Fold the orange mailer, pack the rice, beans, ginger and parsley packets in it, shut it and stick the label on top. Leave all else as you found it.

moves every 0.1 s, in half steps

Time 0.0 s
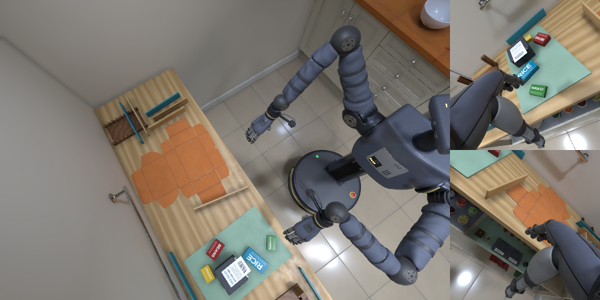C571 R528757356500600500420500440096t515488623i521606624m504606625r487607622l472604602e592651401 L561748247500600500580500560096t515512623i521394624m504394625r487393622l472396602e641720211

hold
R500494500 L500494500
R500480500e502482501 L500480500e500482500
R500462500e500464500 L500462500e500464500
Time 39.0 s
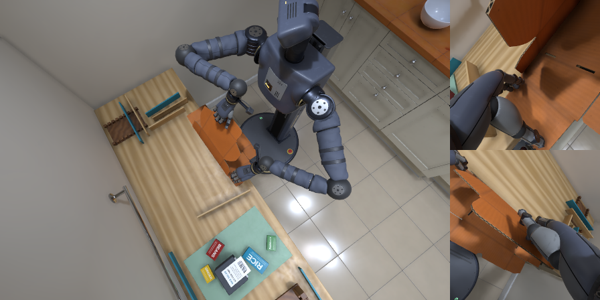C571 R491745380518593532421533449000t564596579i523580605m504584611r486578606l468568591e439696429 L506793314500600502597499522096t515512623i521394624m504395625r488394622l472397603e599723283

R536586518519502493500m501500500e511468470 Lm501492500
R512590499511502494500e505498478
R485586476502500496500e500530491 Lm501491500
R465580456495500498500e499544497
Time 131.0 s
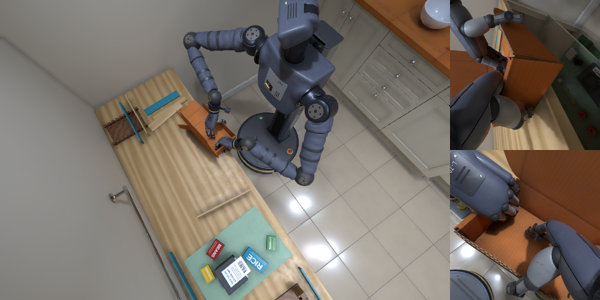C571 R472790378533594494439516423096t515492623i521606624m504606625r488607622l472604602e439718472 L477793348457583466562500421004t515464623i521445625m504445625r487446622l472447609e577758303

R503520512506498492500t497503501i500498501m500498500r494485503l500499501 L499514497501500498500
R493510521508496497500t497501500i500499500m500499500r494488503l500499500 L501514498
R481502533513494501500t498502501i500498501m500498500r495486502l500499501 L503516499
R470496543516490507500t497501500 L501518498
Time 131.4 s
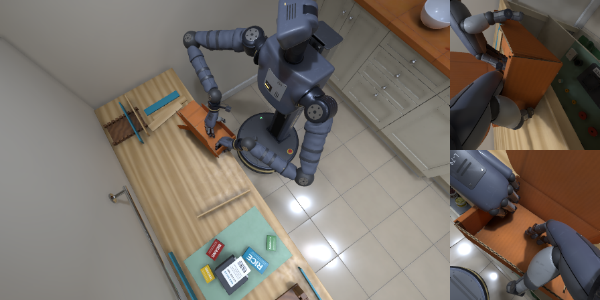C571 R470789382530595497440516421096t514493623i521604625m504605625r483597625l471603603e440717474 L477793348456583467562501421004t515464623i521445624m504445624r487446622l472447609e578759303

R462492544518488513500t498503501i500498501m500498500r497492500l501501500
R462488544519486515500t500500501r502504498l501500500e501466522 L503520497
R462490546517488516500t502499501i500497500m500497500r503506498l502498501e504468526 L502522496
R462492546509492513500t502498500i500498500r503507498l502498501e511474540
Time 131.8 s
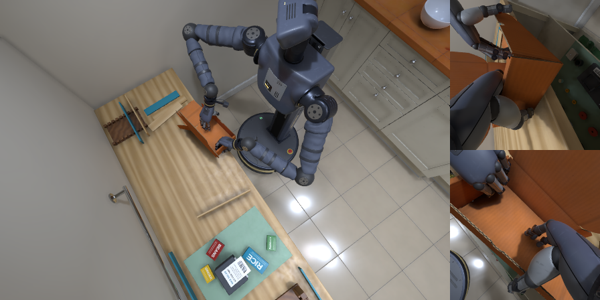C571 R462787392518598512445520419092t513494624i521601626m504603625r484596623l471602604e440710480 L476793348456583467562501421004t515464623i521445624m504445624r487447621l472447609e578759303

R462494544504494506500t502502500i500498500m500497500r503502498l501497502 L501522498499500497500t503472487i499514494r501504499l501501500
R460498545496500500500t501504501m500499500 L501524498
R458500545486506496500t500513502i500494501m500497500r501497499l500496502
R458502545484508493500t500503500i500496500m500495500l500498501
